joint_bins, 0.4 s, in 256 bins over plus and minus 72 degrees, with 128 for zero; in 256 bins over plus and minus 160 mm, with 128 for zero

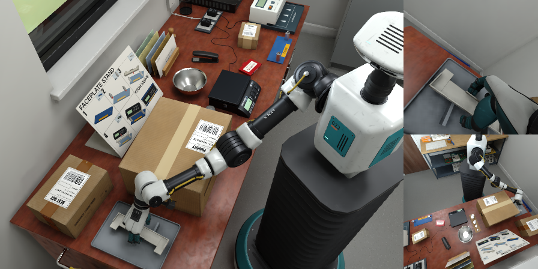R joints 48 5 37 22 -57 -42, 639 -245 43, -6 -8 -100, 86 50 -9, 55, tips 15 12 124, 24 82 125, 7 82 125, -10 40 66, -21 39 59. Torso joints 384. Base. Camera 721 316 1284, -32 -53 -79, -85 53 -1

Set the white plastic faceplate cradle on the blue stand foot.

128 128 128 128 128 128 114 128 133 128 128 122 128 128 122 128 128 128 128 128 128 128 128 128 128 128
